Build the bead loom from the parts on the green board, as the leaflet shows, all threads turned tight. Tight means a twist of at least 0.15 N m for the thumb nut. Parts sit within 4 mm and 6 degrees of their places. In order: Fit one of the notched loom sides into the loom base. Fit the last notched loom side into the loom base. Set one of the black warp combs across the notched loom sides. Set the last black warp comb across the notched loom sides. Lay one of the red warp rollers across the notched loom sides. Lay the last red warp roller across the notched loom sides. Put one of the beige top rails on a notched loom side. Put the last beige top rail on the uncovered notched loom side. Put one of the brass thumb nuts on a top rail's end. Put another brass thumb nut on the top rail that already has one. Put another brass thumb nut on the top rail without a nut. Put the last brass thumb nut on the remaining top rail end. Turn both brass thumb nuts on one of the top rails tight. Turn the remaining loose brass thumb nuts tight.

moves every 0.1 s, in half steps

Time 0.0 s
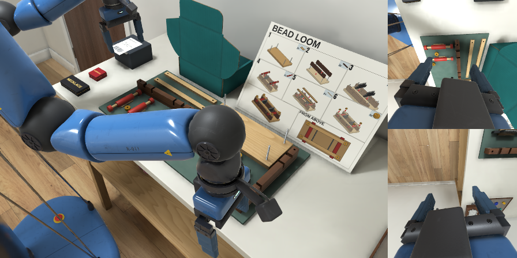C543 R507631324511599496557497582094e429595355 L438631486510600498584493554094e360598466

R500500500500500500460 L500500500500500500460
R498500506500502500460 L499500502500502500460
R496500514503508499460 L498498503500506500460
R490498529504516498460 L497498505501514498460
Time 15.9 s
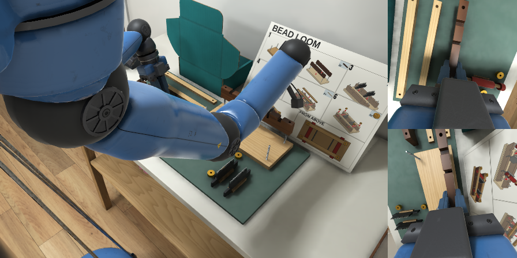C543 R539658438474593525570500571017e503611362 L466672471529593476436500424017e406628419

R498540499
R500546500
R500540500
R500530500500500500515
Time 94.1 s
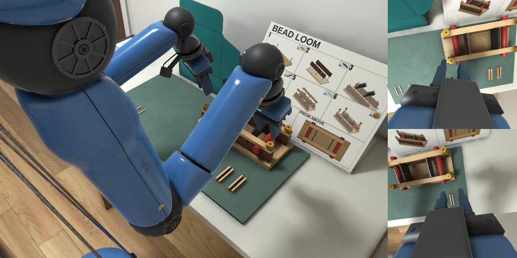C543 R538634391523595523572500430030e476617327 L502643443530594514543500410029e416613403

hold
hold
hold
R501502503499496502500 L500500500499498502503
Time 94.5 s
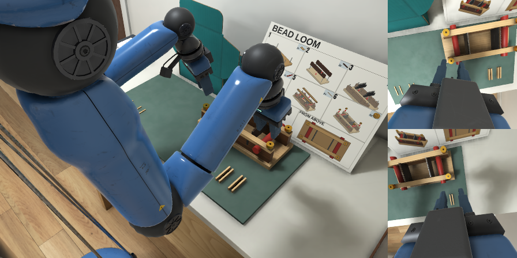C543 R538634391523595523572500430030e476618327 L502642443530594514543500410029e416613403

R502508504496492502500 L500504500498494503500
R506518509491488503500 L500510500494488506500
R507526514488482504500 L500516500490482508500
R509532518485476504500 L500522500488476511500
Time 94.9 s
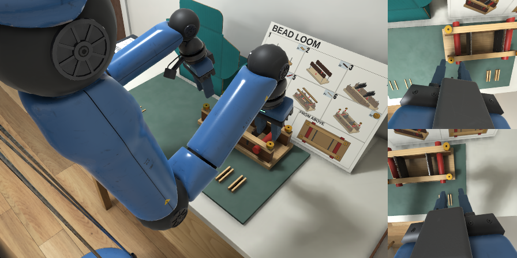C543 R539639393518597518580497440030e478617330 L502645443523597511553497415032e418612404

R511536519484472506500 L500522500487474513500
R510538517484472509500 L500522500487474513500
R510538517484472509500 L500524500488472514500
R511536519484470509500 L500524500490472515500
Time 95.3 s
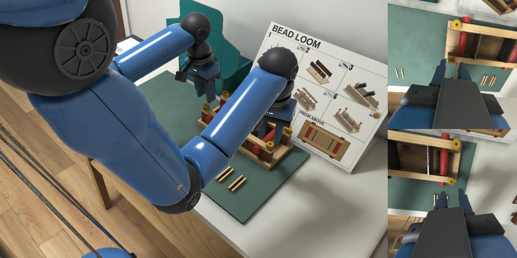C543 R542648398508599509591496459030e484615336 L502651443511599506570496429032e423610406

R511536519486472510500 L500522500491472513500
R510532517489474509500 L500520500492474512500
R507528514490478508500 L500516500492480512500
R505518511494484506500 L500510500494486508500
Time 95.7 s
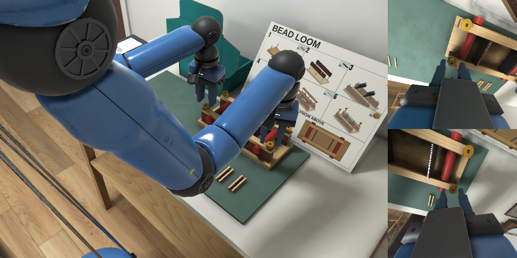C543 R544655401500600501597500477030e490611342 L502655443501600501582499442032e429606409

R503510507496490502500 L500506500498490503500
hold
hold
hold
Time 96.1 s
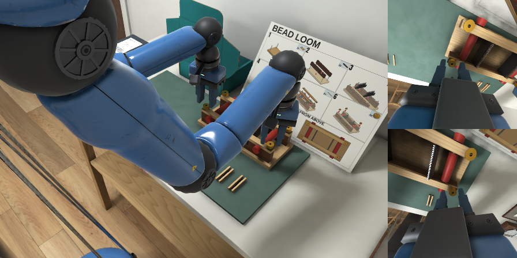C543 R544656402500600500598500480030e491610344 L502656443501600500583500445032e430606409

R500500500
hold
hold
hold
hold
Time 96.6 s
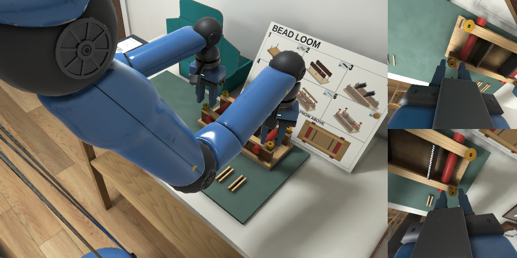C543 R544656402500600500598500479030e491610344 L502656443501600500583500445032e430606409

R498506499 L498508499499500502500
R500514500 L498514499
R501518498 L498516499
R501514498 L498516499
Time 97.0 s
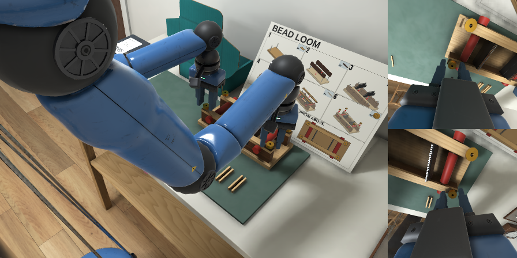C543 R544659402500600500598500479030e490610343 L502659443500600500583500445032e430606409

R500508500 L498510499
hold
R498500499
R498500499500500500470 L500500500500500500467
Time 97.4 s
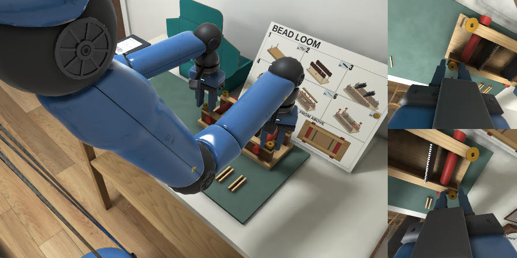C543 R544660402500600500598500479030e490610343 L502660443500600500583500445032e429606409

hold
hold
hold
hold
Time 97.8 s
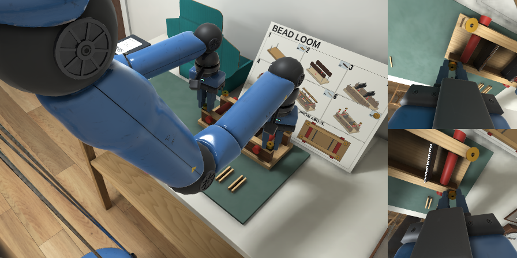C543 R544660402500600500598500479020e490610343 L502660443500600500583500445020e429606409

hold
hold
hold
R500498500500542500500 L500498500500542500500
R500498500500584500500 L500498500500584500500
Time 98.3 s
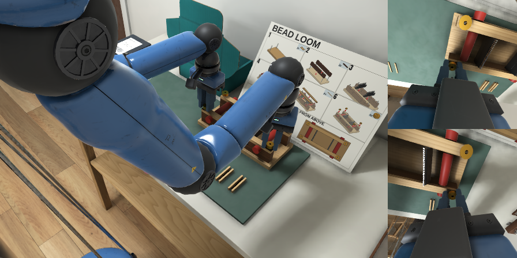C543 R544660402500600500591500459020e490610343 L502660443500600500569500428019e429606409

R500498500500598500500 L500498500500598500500
R500498500500600500500 L500498500500600500500
R500498500500600500500 L500498500500602500500
R500498500500600500500 L500498500500600500500
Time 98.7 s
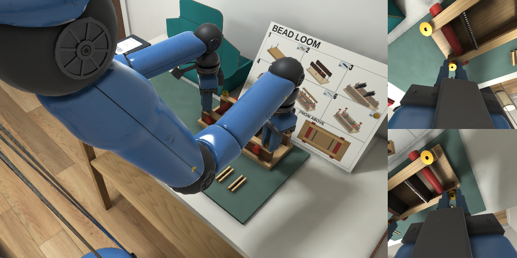C543 R544660402500600500547500412020e490610343 L502660443500600500510500400019e429606409

R500498500500600500500 L500498500500600500500
R500498500500600500500 L500498500500600500500
R500498500500600500500 L500498500500600500500
R500498500500600500500 L498498499500600500500
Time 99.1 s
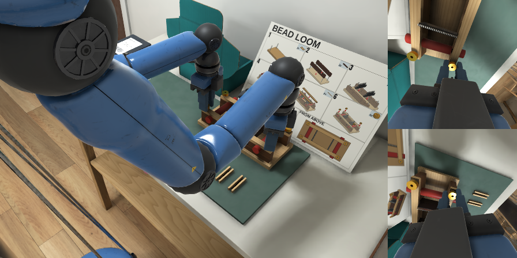C543 R544660402500600500464500407020e490610343 L502660443500600500432500427019e430606409

R501498498500600500500 L498498499499600502500
R501500498500600500500 L498498499499600502500
R501500498500600500500 L498498499498602499500
R501500498500600500500 L498498499498600499500
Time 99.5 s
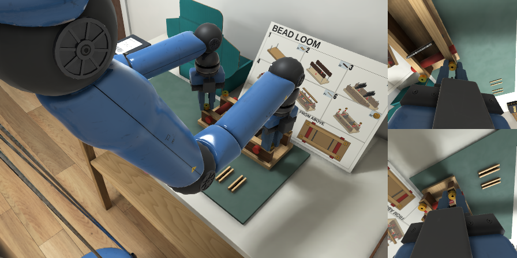C543 R544660402500600500410500457020e490610343 L502660443500600500400500495019e429606409

R501498498500600500500 L500498500500600500500
R500498500500600500510 L500498500500600500510
R498498499499600502509 L500498500500600500509
R498498499499586502500 L500498500500586500500
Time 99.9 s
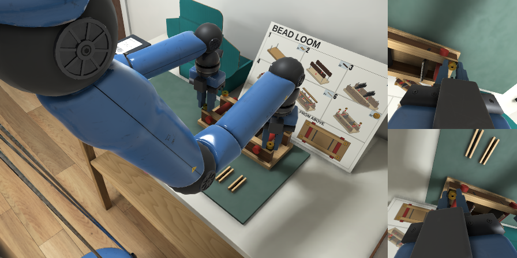C543 R544660402499600500404499530028e490610343 L502660443500600500423500564029e430606409

R498498499500512500500 L498498499500514500500
R500500500500434500500 L498500499500434500500
R500500500500398500500 L500500500500398500500
R500500500500392500500 L500500500502392501500
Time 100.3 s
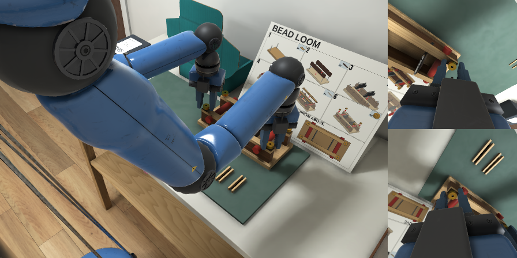C543 R544660402500600500401500484029e491610343 L502660443500600500403500523029e430606409

R500500500500392500500 L500500500502392501500
R498500499500392500500 L500500500500392500500
R498498499500392500500 L500500500500392500500
R500498500502392501500 L498500499500392500500
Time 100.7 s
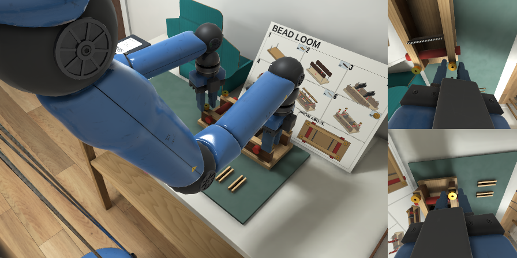C543 R544660402500600500445500417029e490610343 L502660443499600500417499444028e430606409

R500500500502392501500 L498498499500392500500
R500500500500392500500 L500498500502390501500
R500500500500390500500 L500500500502390501500
R500498500500390500500 L500500500500392500500
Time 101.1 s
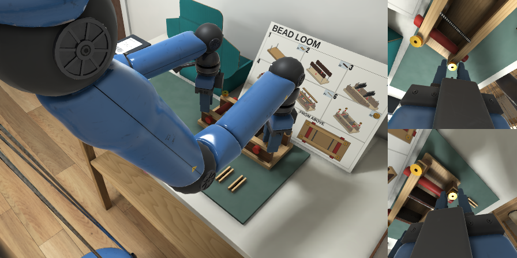C543 R544660402499600500524500403029e491610343 L502660443499600500485500401028e430606409

R498498499500392500500 L498500499500392500500
R498500499500392500500 L500498500500392500500
R500500500500392500500 L500498500500392500500
R500500500500392500500 L500500500500392500500
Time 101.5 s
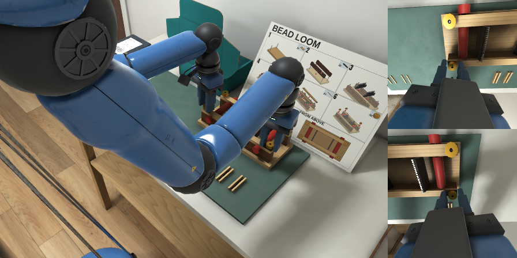C543 R544660402500600500587500451029e490610343 L502660443499600500562500422028e430606409

R500498500502392501500 L500500500502392501500
R500500500502392501500 L498500499502392501500
R500500500500392500500 L499498497500392500500
R500498500501392498500 L500500500500392500500
